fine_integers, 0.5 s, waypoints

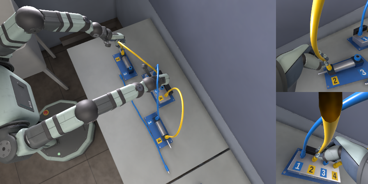R 760 -123 109, 11 40 -91, 97 -24 1, 1, tips 13 29 106, 21 41 105, 6 46 107, -8 33 53. L 646 125 111, 11 -39 -91, -97 -26 0, 0, tips 12 -30 105, 21 -40 105, 5 -45 106, -8 -34 53. Base. Camera 452 -400 1009, 17 26 -95, 91 -42 5
76015,-12300,10935,-22341,-17534,-4934,131,1267,2948,10560,2065,4083,10515,611,4595,10701,-846,3348,5254,64566,12544,11082,22592,-17398,4818,4,1207,-3003,10474,2145,-3988,10465,473,-4545,10626,-833,-3388,5275,0,0,0

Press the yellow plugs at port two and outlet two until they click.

75832,-12476,9498,-22343,-17533,-4915,0,1373,4266,10158,1850,3558,10304,444,3885,10302,-846,3451,5182,64390,12849,9793,22589,-17388,4803,0,1354,-3938,10221,1912,-3555,10323,471,-3936,10332,-833,-3488,5075,-2,-6,2
